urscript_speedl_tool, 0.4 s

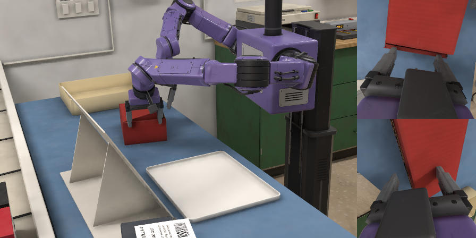R -107 503 1579, -27 96 -5, -95 -27 -18, 89. L -137 514 1428, -8 90 42, 98 0 18, 90. Base. Camera 1481, -2 34 94, 100 5 0

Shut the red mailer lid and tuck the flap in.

speedl(in_tool([0.000, -0.025, 0.034, 0.00, 0.00, 0.00]), a=5) # right
rq_move(16) # right
speedl(in_tool([0.000, 0.000, 0.000, 0.00, 0.00, 0.00]), a=5) # left
rq_move(12) # left
set_base([0.000, 0.000, 0.000])
